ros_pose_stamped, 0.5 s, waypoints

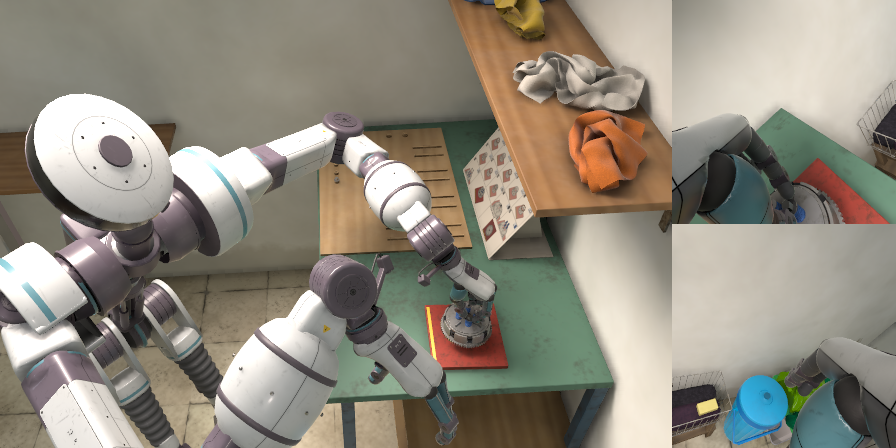R 687 100 458, 0 1 -100, 100 0 0, 119, tips 21 -14 152, 30 130 154, 6 130 155. L 556 549 129, 0 0 -100, -89 -45 0, 3, tips 18 -42 153, 29 -75 155, 9 -55 87. Base. Camera 959 -336 1351, -50 52 -69, 75 66 -4
right_pose: {position: {x: 0.6866, y: 0.1001, z: 0.4583}, orientation: {x: -0.706, y: -0.708, z: -0.002, w: 0.002}}
right_gripper: {position: 0.1190}
right_thumb: {thumb_x: 0.0213, thumb_y: -0.0136, thumb_z: 0.1519}
right_index: {index_x: 0.0299, index_y: 0.1296, index_z: 0.1536}
right_middle: {middle_x: 0.0058, middle_y: 0.1303, middle_z: 0.1545}
left_pose: {position: {x: 0.5563, y: 0.5490, z: 0.1285}, orientation: {x: 0.853, y: -0.522, z: 0.001, w: 0.000}}
left_gripper: {position: 0.0025}
left_thumb: {thumb_x: 0.0182, thumb_y: -0.0419, thumb_z: 0.1529}
left_index: {index_x: 0.0285, index_y: -0.0746, index_z: 0.1547}
left_middle: {middle_x: 0.0087, middle_y: -0.0551, middle_z: 0.0875}
base: {forward: 0.0000, left: 0.0000, turn_left: 0.000}

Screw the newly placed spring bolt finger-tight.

right_pose: {position: {x: 0.6864, y: 0.1001, z: 0.4586}, orientation: {x: -0.707, y: -0.707, z: 0.000, w: 0.000}}
right_thumb: {thumb_x: 0.0213, thumb_y: -0.0135, thumb_z: 0.1519}
left_pose: {position: {x: 0.5564, y: 0.5490, z: 0.1286}, orientation: {x: 0.853, y: -0.523, z: 0.001, w: 0.000}}
left_gripper: {position: 0.0000}
left_thumb: {thumb_x: 0.0214, thumb_y: -0.0552, thumb_z: 0.1494}
left_index: {index_x: 0.0262, index_y: -0.0602, index_z: 0.1516}
left_middle: {middle_x: 0.0087, middle_y: -0.0551, middle_z: 0.0867}
base: {forward: 0.0002, left: -0.0001, turn_left: -0.001}
